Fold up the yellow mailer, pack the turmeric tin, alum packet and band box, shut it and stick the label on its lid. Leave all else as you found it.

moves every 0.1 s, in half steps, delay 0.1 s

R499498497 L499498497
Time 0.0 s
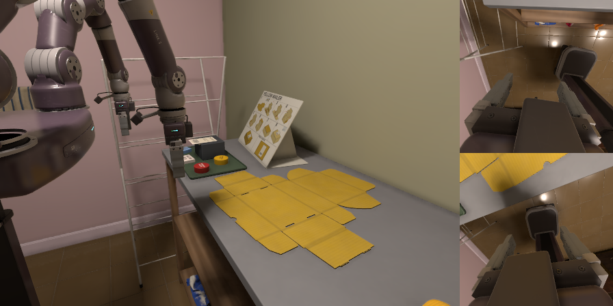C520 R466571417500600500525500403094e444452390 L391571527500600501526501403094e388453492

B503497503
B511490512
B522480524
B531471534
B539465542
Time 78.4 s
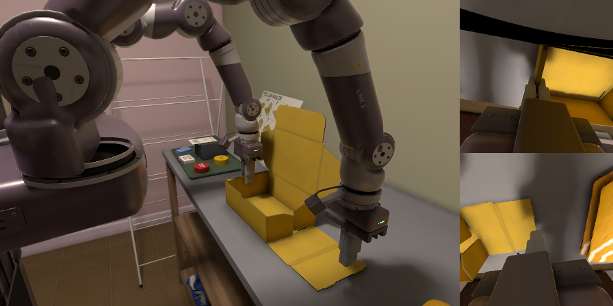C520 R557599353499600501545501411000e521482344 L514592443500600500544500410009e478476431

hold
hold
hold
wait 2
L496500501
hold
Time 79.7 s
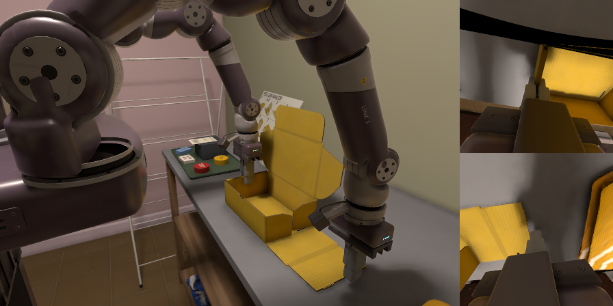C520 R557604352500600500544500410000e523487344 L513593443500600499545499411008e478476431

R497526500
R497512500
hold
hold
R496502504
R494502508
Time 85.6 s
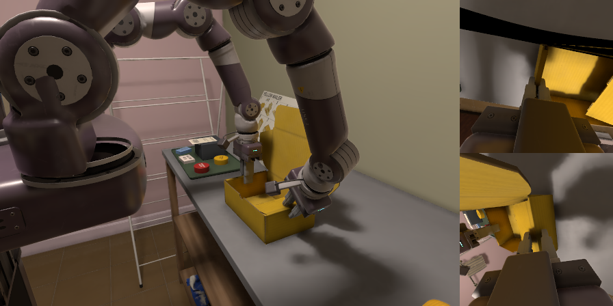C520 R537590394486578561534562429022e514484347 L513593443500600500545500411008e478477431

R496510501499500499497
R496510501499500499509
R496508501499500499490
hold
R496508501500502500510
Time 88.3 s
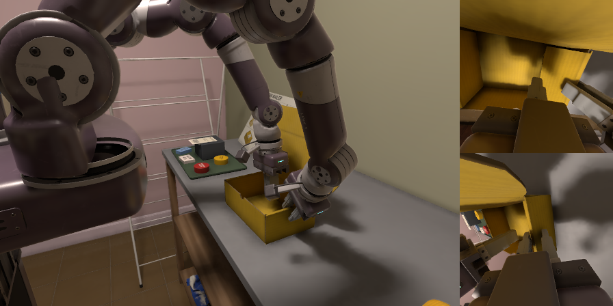C520 R537592394486578561534561429023e514485348 L530593408512599490543486411000e483481412

L510538476466498482500
L512528475466500482500
R496498501 L513520471466500482500
R494498506 L510512476473498487500
hold
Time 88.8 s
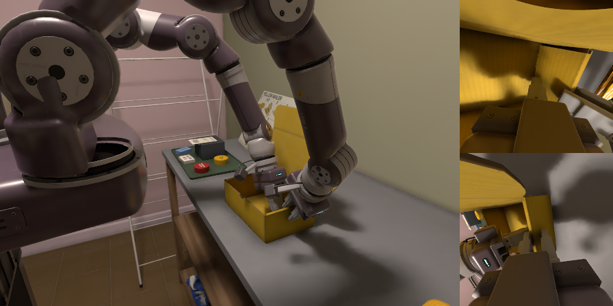C520 R537592394487578561534561429022e514485348 L533601400526589461539454420000e481492418

R497498500500500500500 L499498501501500501500
hold
hold
hold
hold
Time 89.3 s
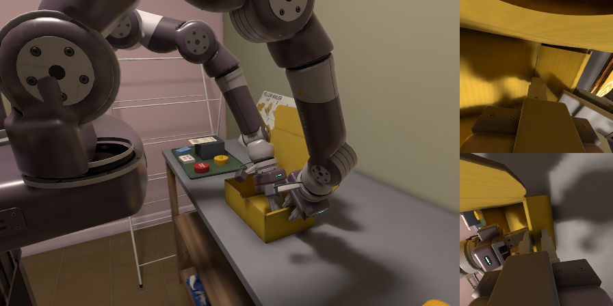C520 R537592394487579560534561428022e514485348 L533601400526588460539453421000e481492418

R496500504 L502502490492500494500
R493500507 L506504480483498488500
R491500511501500501500 L509504475480498488500
R490500512504498502500 L511506473480500491500
R491500511 L508508482487500493500
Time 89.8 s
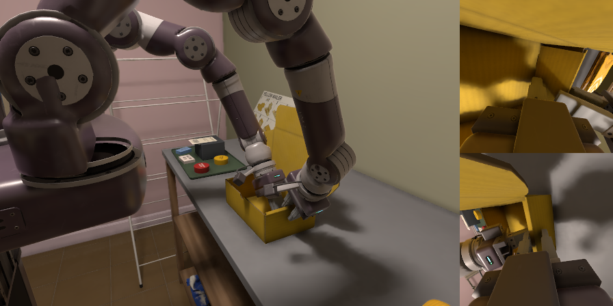C520 R537592394486579560535561429022e514485348 L535601396533580450535440428000e480497420

hold
hold
L502502493500500500500
hold
hold
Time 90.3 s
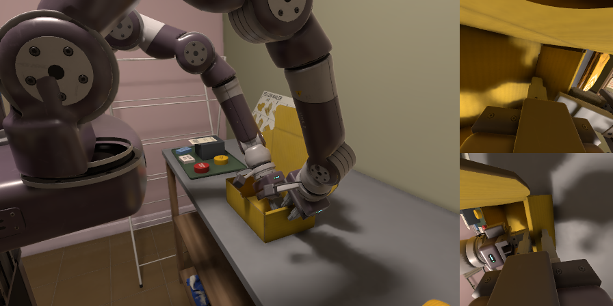C520 R537592394486579560535561429023e514485348 L535602396534579448534439429000e480497420

R494508508 L502506493
R493516507503502503497 L502508493
R491524508 L500510492
R493530510501500501495
R493530510 L500510492
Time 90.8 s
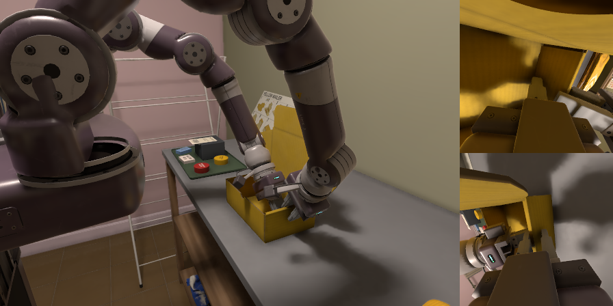C520 R537592394486578561535561429022e515486348 L535602396534579449534438429000e480498420

hold
hold
R493534510
R493536510
R493538510
hold
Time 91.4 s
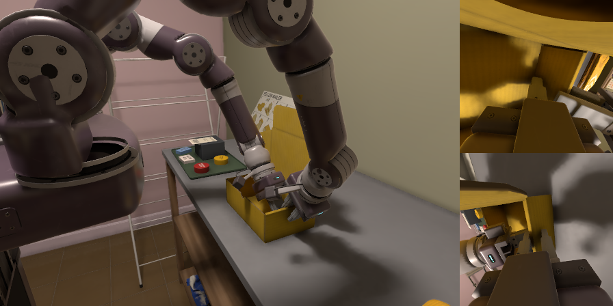C520 R537592394485577561535562430022e515487348 L535602396535578449534438429000e480499420

hold
R493520510496504498510 L491492517507504507500
R494504508494506497508 L478472543517506512500
R497490508493504496500 L470450567524506513500
R497476500486502494500 L460438580528504515500
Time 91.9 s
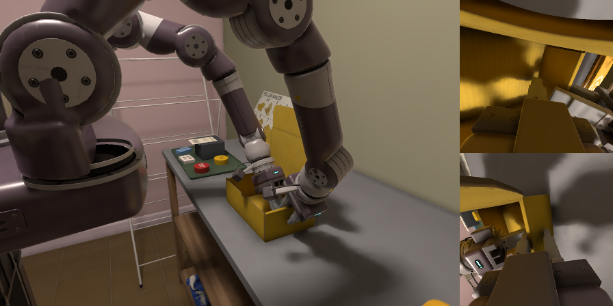C520 R537593396487580559533559426030e513485350 L532597404528585456535448422000e479489423

R494486494476498495500 L456434584529502516500
R497498494469496496500 L457434585531502518500
R502506496466496496500 L455442589531500521500
R502506496466496496500 L450454592531498521500
R500506494466496496500 L441466595529494519500
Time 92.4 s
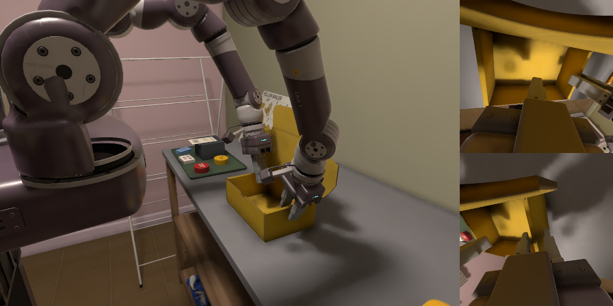C520 R537592394489593534537536414030e513478358 L521581428513597480541476412000e474469427

R499504493466496494497 L434476593528490520500
R497504494468498489500 L439484581525490518500
R497504497468498486500 L450488567522492515500
R499502499472500488500 L471492539
R501502499479500490500 L490496515507498504500
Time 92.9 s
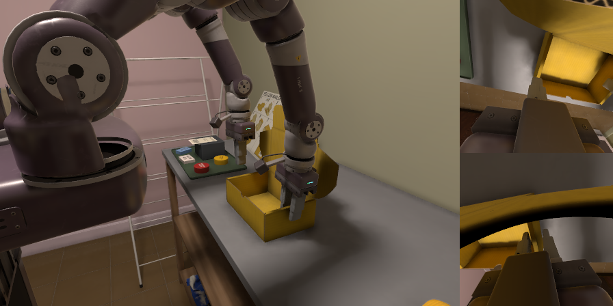C520 R537593394497600506541507409027e511475369 L508577446501600499549498413000e469463432

R500502497487500493500
L499500499
L496500498500500500500
R499498499500500500473
hold
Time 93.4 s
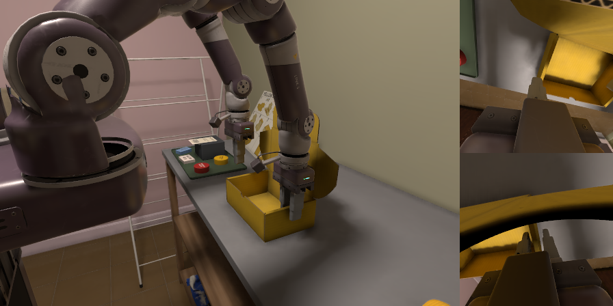C520 R537594394500600500541500409012e509475371 L507577447500600500549500413000e470463432

L500498500
hold
hold
R501498501500496500500
R507498504500490500500
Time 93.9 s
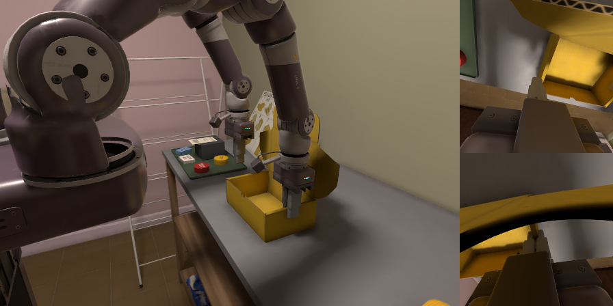C520 R537594394500600500542500409008e510476371 L508577447500600500549500413000e470463432

R510498504500488500500
R508500503500488500500
R504500502
R499498499500498500500
hold
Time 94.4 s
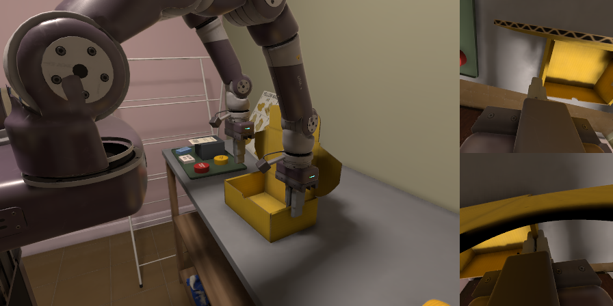C520 R539594395500600500549500413008e510477372 L508577447500600500549500413000e470463432

hold
hold
hold
L497498497
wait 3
B501504500
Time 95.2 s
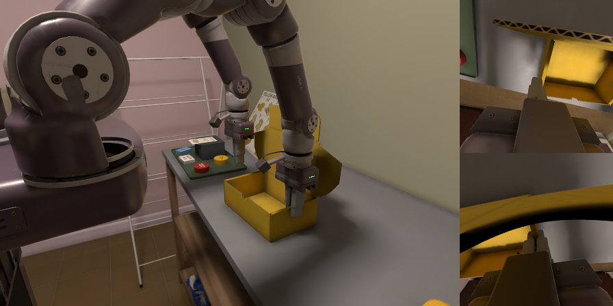C520 R539594395500600500549500413008e510477372 L507577446500600500549500413000e470463432

B504515500
B507530500
B510543500
B512550501
B513553501
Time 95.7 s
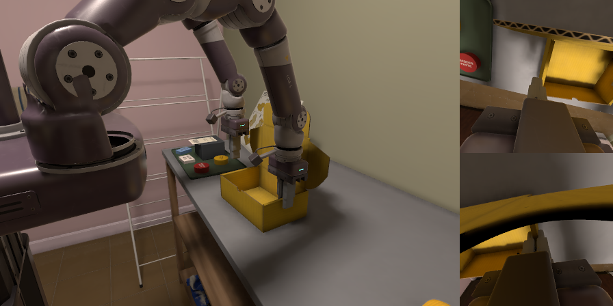C520 R534594412500600500550500413008e505477389 L502577464500600500549500413000e464463449

B512547501
B509536500
L502494487 B505522500
hold
hold
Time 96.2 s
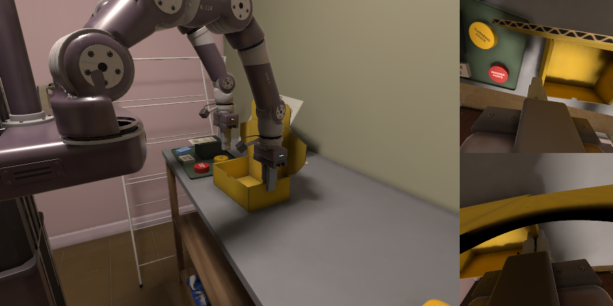C520 R529594430500600500550500413008e500476405 L497577481501600500550499413000e459463465

hold
hold
hold
hold
hold
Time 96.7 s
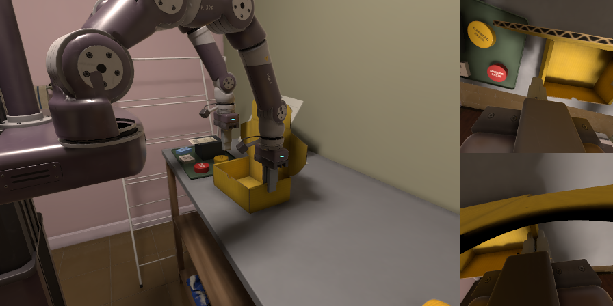C520 R529594429500600500550500413008e500477405 L497577480500600500550500413000e459463465

hold
R499498496500500500518 L493498507500510500512
R499498499 L487498518500520500531
L482500528500528500500
R499492501 L481500532500534500518
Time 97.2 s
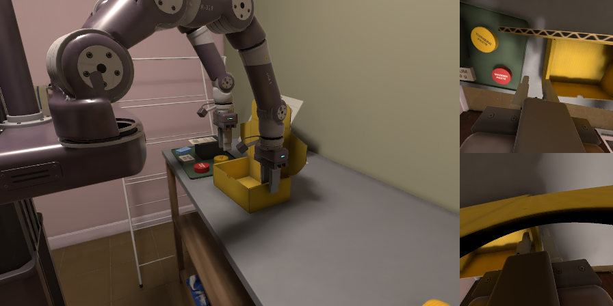C520 R529594428500600500550500413026e500477405 L495577484500600500538500407031e458463467

R497468500 L478500532500536500500
R497444497500498500500 L478500532500534500518
R500434492500492500500 L478498532500534500500
R505436487500482500500 L479498533500536500510
R507456485500474500500 L486500538500536500500
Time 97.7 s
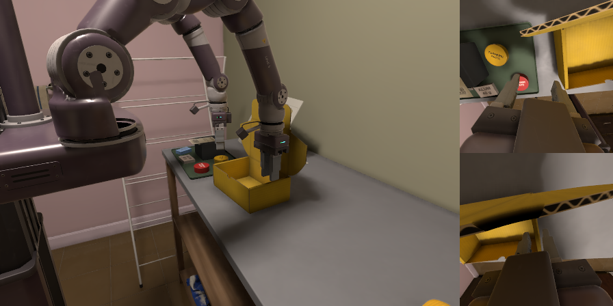C520 R529580427500600500555500417026e497466401 L489578493500600499504499400077e455463474

R508476482500468500503 L492500546500536500500
R508488479500466500500 L496500554501534499500
R508488479500466500500 L500500558503534500500
R508486479500464500500 L503498561501536501500
R506486478500464500500 L504498562500536500500
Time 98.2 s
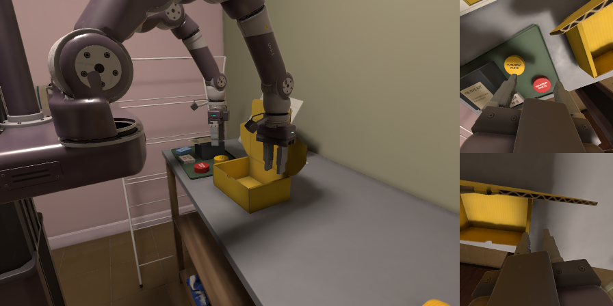C520 R532576422500600501579501439029e497462397 L489578508500600500471500404077e453467482

R508488476500466500500 L505504564501534499500
R509486478500466500500 L505514561501532499500
R508486479499466499500 L503536538500522500500
R508488479499466499503 L501550516
R508488479499466501500 L499534501501502499500
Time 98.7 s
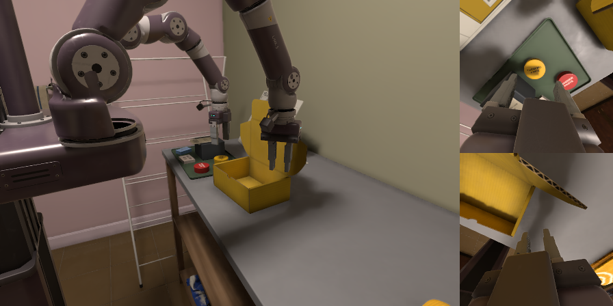C520 R534573417500600500595500468032e498460393 L490585521500600499449499414077e454478490

R509486478500466500500
R509486478500466500500 L499498496
R506488478500466500500
R508488479500466500500
R508488479500468500500
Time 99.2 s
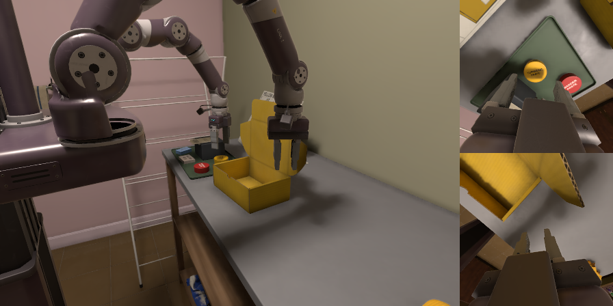C520 R537569411500600500600500500032e499457389 L490587521500600500449500414077e454479490

R508488482500472500500
R505490485500478500500
R502494490499486499500
hold
R497498500500500500500
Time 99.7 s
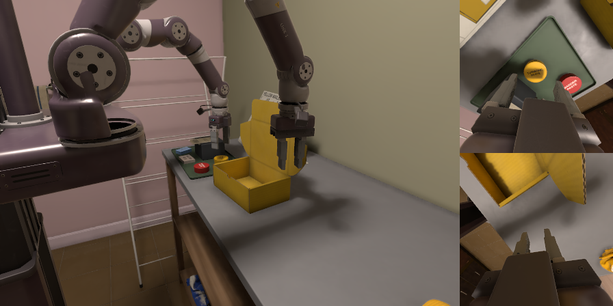C520 R538568408500600500598500518032e499456387 L490587521500600500449500414077e454479490

hold
hold
L499522501
L497548503501500501500
L497562503
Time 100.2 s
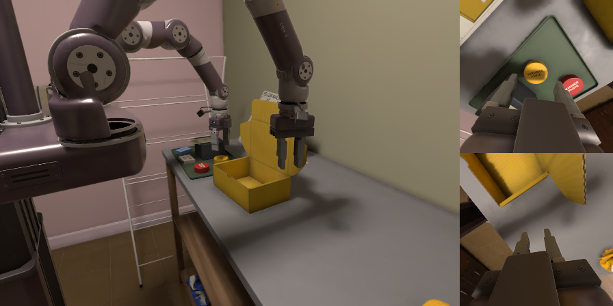C520 R538568408500600500599500517032e499456387 L490592521500600500449500414077e455484491

L499562501501500499497
L497556500
L497540497
L497520497
hold
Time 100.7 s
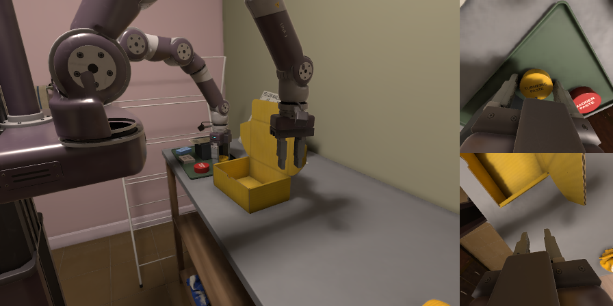C520 R538568408500600500599500517032e498456387 L490605522500600500449500414074e456494492

L499498499
L499498499500500500497
L499498499500500500496
L499498499500500500497
hold
L499498499500500500497
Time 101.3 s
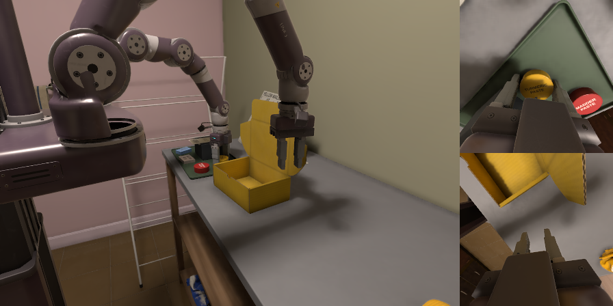C520 R538568408500600500599500517032e499456387 L490605522500600500449500414068e456495492

hold
L499498499500500500497
hold
L499498499500500500497
hold
hold
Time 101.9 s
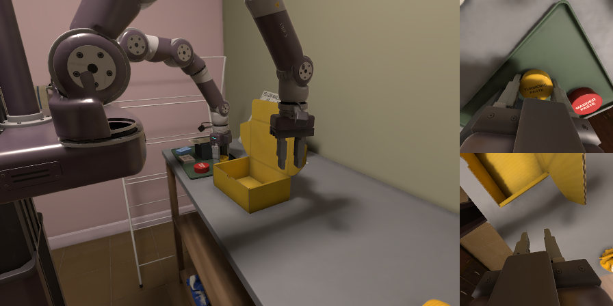C520 R538568408500600500599500517032e499456387 L490605522500600500449500414061e456495492

hold
L499468499
L499436499
L499412499
L497398494
L498402477500506500500
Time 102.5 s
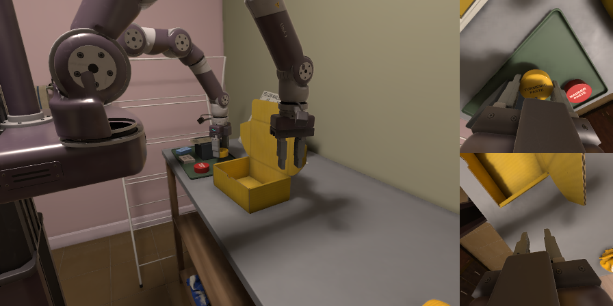C520 R538568408500600500599500517032e499456387 L490591522500600500449500414061e454480490

L494418453500512500500
L492450425500518500500
L493478402500524500500
L501492397500524500500
L511494396499524501500
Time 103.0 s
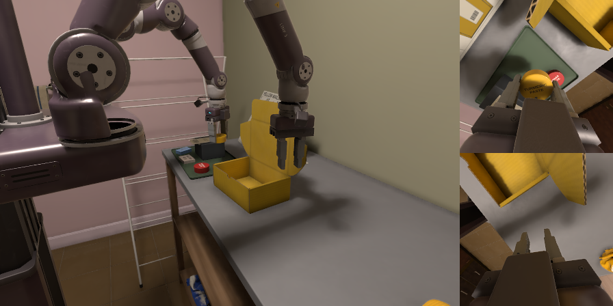C520 R538568408500600500599500517032e499456388 L489577504501600501437501423061e453464477

L528498399499522501500
L542500405499518501500
L551500408499516501500
L555500410499514499500
L556500408499514499500
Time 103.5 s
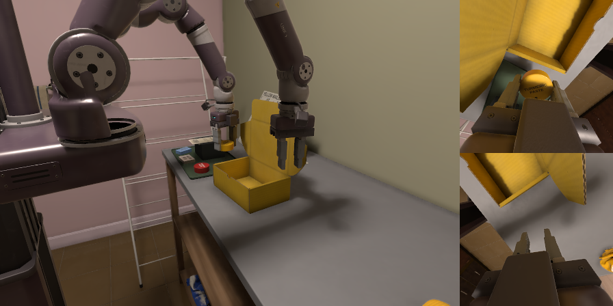C520 R538568408500600500599500517032e499456388 L499577478500600501424500435061e461464461

L556500408499514499500
L558500410499514499500
L556502411499514499500
L553512414499514499500
L550526422499514499500
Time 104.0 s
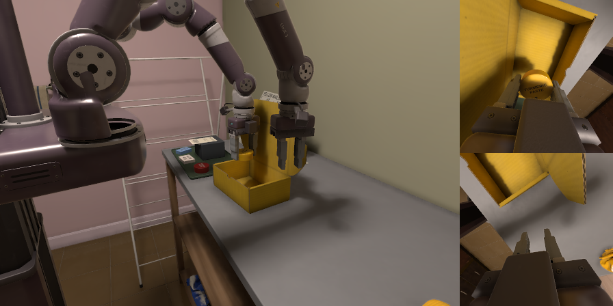C520 R538568408500600500599500517032e499456388 L515577453500600501416500445061e468470447

L533556447
L512586478
L502596493499502499500
L497588500
L499566501
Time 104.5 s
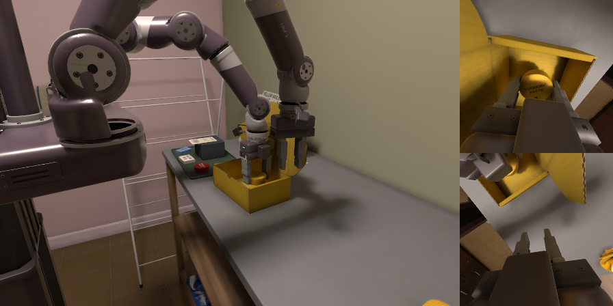C520 R539568408500600500599500517032e499456387 L521597444499600500413500450061e475489443

L499546501
L497522500
hold
hold
hold
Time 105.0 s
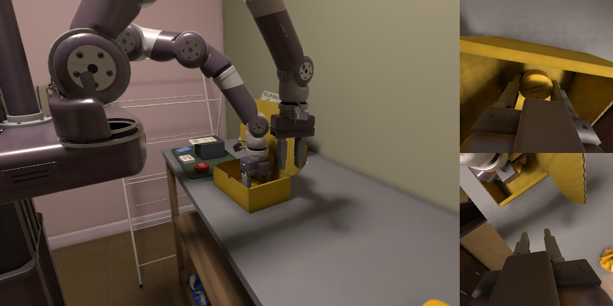C520 R538568408500600500599500517032e499456387 L521605444500600500413500450061e476495443

L499500501500500500514
hold
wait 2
R497498500
L497496500
L497492500
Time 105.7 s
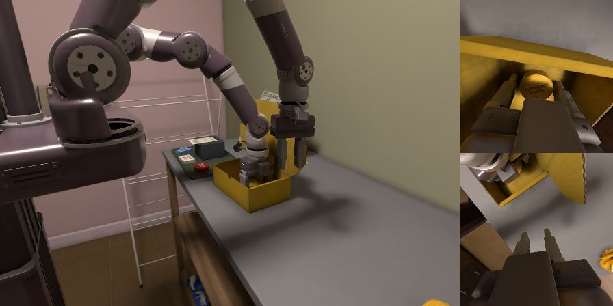C520 R538568408500600500599500517032e499456387 L521605444500600500413500450075e476495443

L497468500
L497438500
L497412500
L497400503500498500500
L488408514500490500500
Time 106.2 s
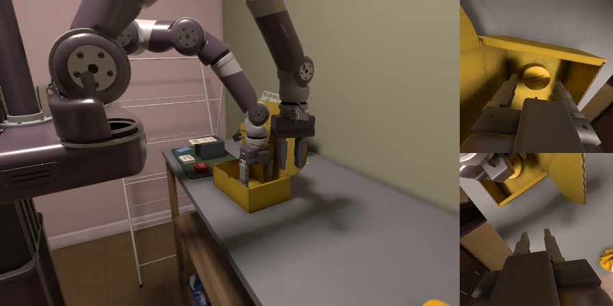C520 R538568408500600500599500517032e499456387 L521591444500600500413501450075e472480443

L475430529500478500504
L468460542500470500500
L463484549500466503500
L459496550500464503500
L459498550500462500505
